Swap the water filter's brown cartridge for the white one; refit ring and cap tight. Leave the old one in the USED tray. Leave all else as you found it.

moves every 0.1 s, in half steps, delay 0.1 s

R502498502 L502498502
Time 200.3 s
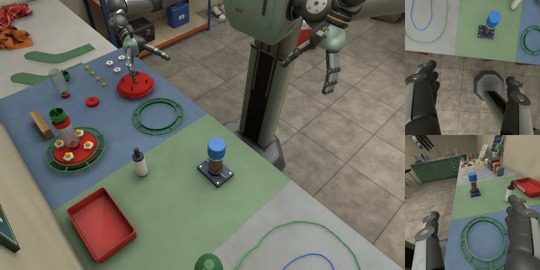C550 R449664471558528424419508441126t500425645i523574647m500574647r477574647e441658593 L574632415470593477433496574126t500576645i523426647m500426647r477426647e666582444

R502494502 L502494502
R500480502e500482498 L502482502e500482498
R500464502e500464498 L500466502e500464498
R500452502e500456498 L503452503e498452500
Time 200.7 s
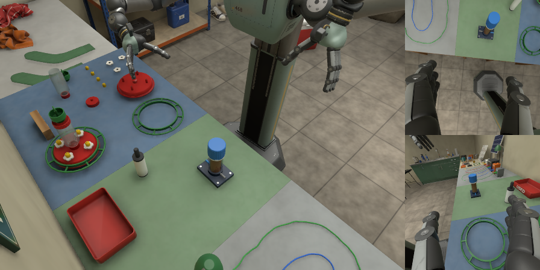C550 R449661471558528424419508441126t500425645i523574647m500574647r477574647e441657593 L573629415470593477433496574126t500576645i523426647m500426647r477426647e666580444

R503448503e498456498 L503446503e499450504
R503450503e498458498 L500450502e498452502
R502460502e500460498 L500460502e498458498
R500462500e500460498 L502462502e500460498
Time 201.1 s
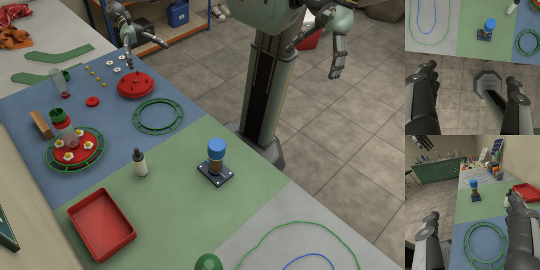C550 R450650471558528424419508441126t500425645i523574647m500574647r477574647e441647593 L574618415470593477433496574126t500576645i523426647m500426647r477426647e666570445

R500464502e500460498 L502464502e499464496
R502474502e502466500 L502474502e500472492
hold
hold
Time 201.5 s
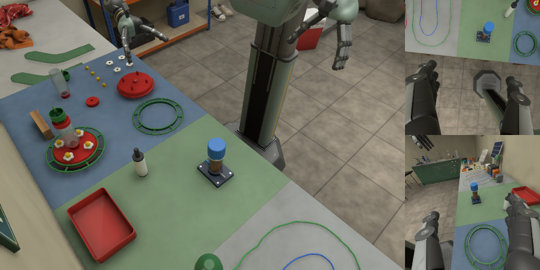C550 R449644471558528424419508441126t500425645i523574647m500574647r477574647e441639593 L574612415470593477433496574126t500576645i523426647m500426647r477426647e666562444

R500498502
hold
hold
B501501502
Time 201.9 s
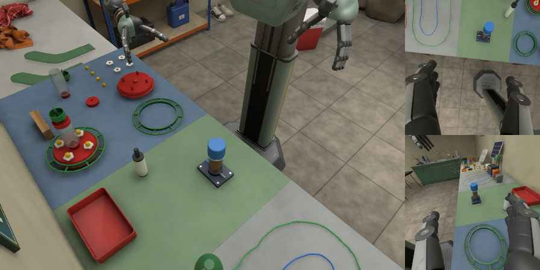C550 R449644471558528424419508441126t500425645i523574647m500574647r477574647e441638593 L573612415470593477433496574126t500576645i523426647m500426647r477426647e666562444

B505506512
B512515529
B518524546
B523531557
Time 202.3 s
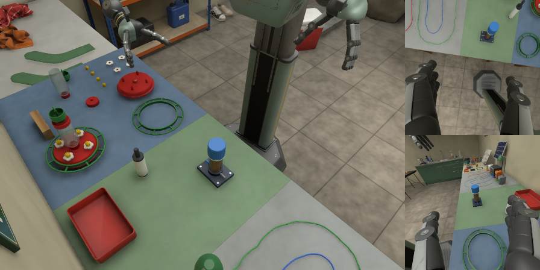C550 R453644461563528427423508437126t500425645i523574647m500574647r477574647e440638584 L581611412472593475428497570126t500576645i523426647m500426647r477426647e671562444

B525534562
B524532560
B520527553
B514520539
